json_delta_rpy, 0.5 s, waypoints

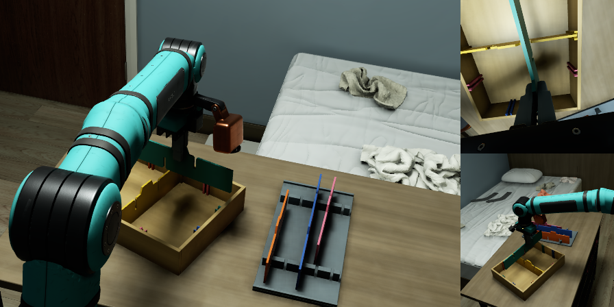R 788 -157 160, 1 -1 -100, 89 -46 1, 4. Camera -386 -204 1020, 81 -4 -59, 0 -100 7

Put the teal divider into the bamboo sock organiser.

{"arm": {"position": {"x": 3.4, "y": 17.1, "z": -20.2}, "rotation": {"roll": 0.4, "pitch": 0.4, "yaw": -4.8}, "grip": 0.00}}
